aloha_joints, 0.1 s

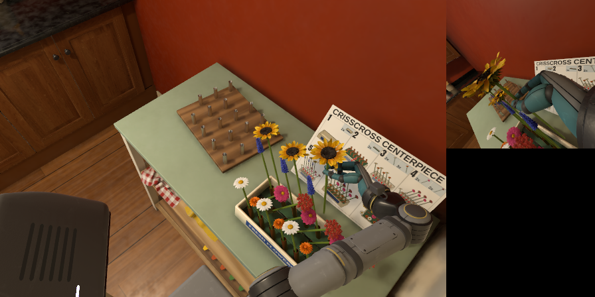R joints 20 22 4 76 68 87 -13, 512 73 356, -36 86 -36, 93 34 -13, 0, tips 12 31 104, 14 45 105, 5 37 57. Torso joints 540. Base. Camera 46 -50 1017, 39 43 -81, 74 -68 -1
[0.347, 0.381, 0.067, 1.319, 1.179, 1.510, -0.234, 0.00, 0.012, 0.031, 0.104, 0.014, 0.045, 0.105, 0.005, 0.037, 0.057, 0.540, 0.000, 0.000, 0.000]

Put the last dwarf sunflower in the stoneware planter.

[0.351, 0.381, 0.065, 1.322, 1.179, 1.514, -0.238, 0.00, 0.013, 0.034, 0.103, 0.014, 0.042, 0.104, 0.005, 0.037, 0.057, 0.540, 0.000, 0.000, 0.000]
